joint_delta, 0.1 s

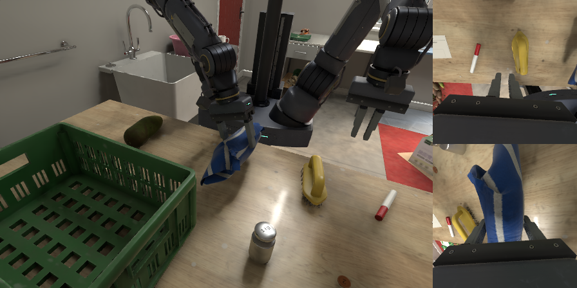R joints -1 35 34 106 -32 43 67, 432 18 117, 10 35 -93, -25 -90 -37, 72. L joints -16 8 -21 100 -18 71 -9, 405 299 201, 0 1 -100, -17 -99 -1, 15. Torso joints 536. Base. Camera 975 124 480, -79 -25 -56, -33 94 4

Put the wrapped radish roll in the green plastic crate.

R465438493489535535580490 L500500500500500499500500 B500500500
